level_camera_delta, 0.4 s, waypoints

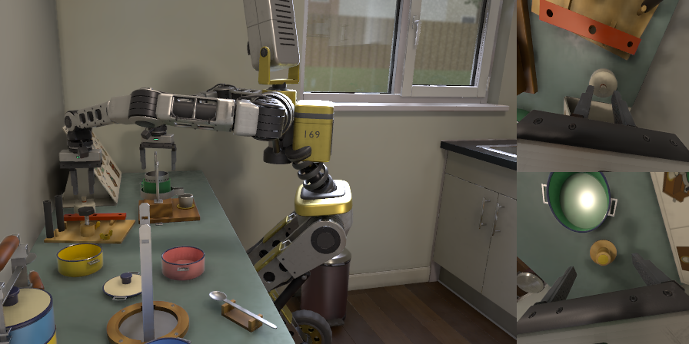R -362 392 1577, 0 100 0, -100 0 5, 101. L -513 389 1246, 0 100 0, -97 0 -23, 33. Base. Camera 465, 1 25 97, 100 -3 0

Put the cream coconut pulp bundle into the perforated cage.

R500500500 L500520499500500500500 B500500500
